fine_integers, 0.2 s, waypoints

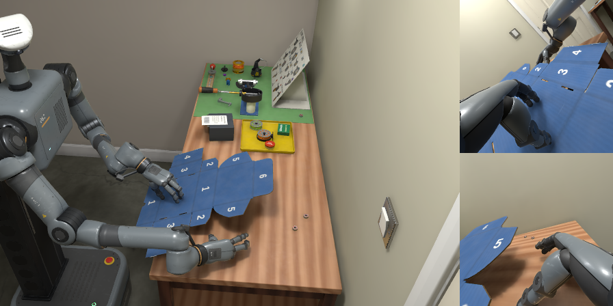R 724 -202 830, 19 84 -51, 98 -14 14, 96, tips 17 -13 122, 29 106 123, 6 107 125, -13 40 67. L 496 -15 824, 40 -6 -92, -82 43 -38, 65, tips 17 -6 124, 27 -87 125, 6 -87 124, -13 -40 67. Base. Camera 749 -1128 1893, -3 80 -61, 100 5 3
72373,-20158,82999,-16992,-15983,-11020,9600,1683,-1295,12185,2906,10601,12348,560,10698,12459,-1312,4045,6695,49625,-1487,82360,-14824,23786,-3751,6473,1709,-578,12380,2718,-8657,12502,560,-8744,12448,-1311,-4035,6674,0,0,0

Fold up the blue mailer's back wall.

72706,-16368,82769,-17004,-15983,-11005,9600,1682,-1266,12195,2905,10594,12350,560,10700,12454,-1301,4046,6686,49656,-1338,81868,-14312,23020,-4385,6427,1627,-660,12388,2729,-8674,12502,560,-8788,12492,-1314,-4057,6732,4,0,3
